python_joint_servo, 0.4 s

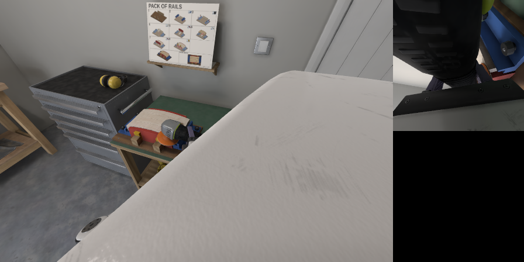R joints -9 54 106 117 42 -71 13, 592 -477 150, 76 -64 8, 17 8 -98, 61. Torso joints 668. Base. Head -52 42. Camera 223 -67 666, 46 -58 -67, -79 -62 0
arm.servo_j([-0.162, 0.941, 1.845, 2.040, 0.738, -1.238, 0.218])
arm.gripper.move(0.061)
torso.move(0.668)
base.move(0.000, 0.000, 0.000)
head.move(-0.907, 0.733)

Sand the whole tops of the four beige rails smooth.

arm.servo_j([-0.133, 0.921, 1.857, 2.036, 0.778, -1.272, 0.235])
arm.gripper.move(0.051)
